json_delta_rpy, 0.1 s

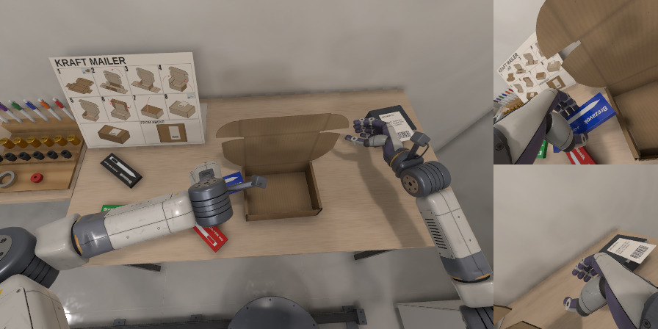R 652 -239 151, 54 73 -41, 79 -61 -6, 46, tips 15 16 125, 21 77 126, 4 77 125, -12 78 122, -28 80 110. L 507 165 122, 2 0 -100, -96 -27 -2, 46, tips 16 -16 124, 20 -78 125, 4 -77 125, -13 -77 122, -27 -73 109. Base. Camera 253 86 728, 47 -1 -88, -5 -100 -2

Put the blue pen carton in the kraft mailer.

{"left": {"position": {"x": 1.3, "y": -23.5, "z": -2.0}, "rotation": {"roll": -0.2, "pitch": -0.3, "yaw": -1.7}, "grip": 0.33, "thumb": {"thumb_x": -1.4, "thumb_y": 0.1, "thumb_z": 0.0}}}
